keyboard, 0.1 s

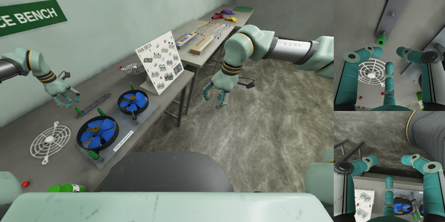R 225 375 359, 0 100 0, -81 0 -59, 50, tips 0 -33 147, 29 17 147, -29 16 147. L -529 457 422, 1 100 0, 91 -1 41, 30, tips 0 24 145, 20 -11 145, -19 -11 145. Base. Head 0 52. Camera 583, 0 79 62, 100 0 0

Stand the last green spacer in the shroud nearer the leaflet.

R> x1 L> a1 f3 w1 z6
